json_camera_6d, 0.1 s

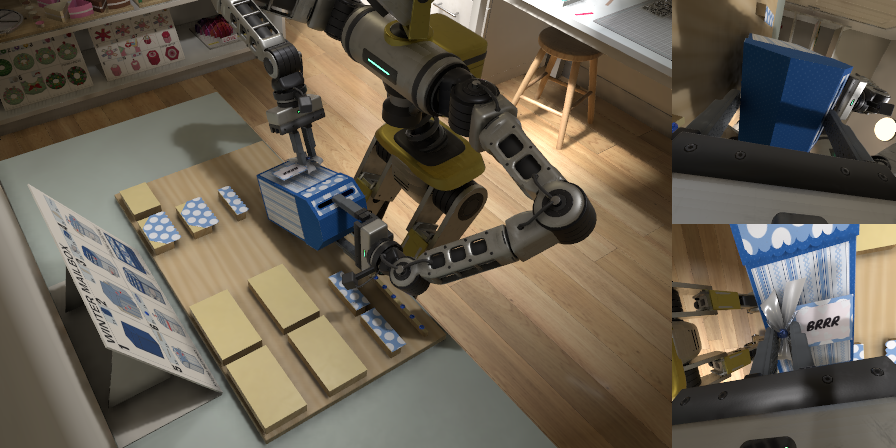R -62 -144 1350, 22 87 44, -79 42 -45, 16. L 9 -5 1283, -61 -48 63, -5 -77 -63, 100. Base. Camera 1018, 2 -72 -70
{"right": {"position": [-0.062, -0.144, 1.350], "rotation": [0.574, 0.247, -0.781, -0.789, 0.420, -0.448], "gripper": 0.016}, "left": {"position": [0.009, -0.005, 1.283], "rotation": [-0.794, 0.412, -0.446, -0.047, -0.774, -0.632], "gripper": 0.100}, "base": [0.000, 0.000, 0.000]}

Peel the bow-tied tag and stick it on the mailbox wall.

{"right": {"position": [-0.060, -0.136, 1.354], "rotation": [0.584, 0.240, -0.776, -0.783, 0.418, -0.460], "gripper": 0.012}, "left": {"position": [0.010, -0.005, 1.282], "rotation": [-0.794, 0.412, -0.446, -0.045, -0.773, -0.633], "gripper": 0.093}, "base": [0.000, 0.000, 0.000]}
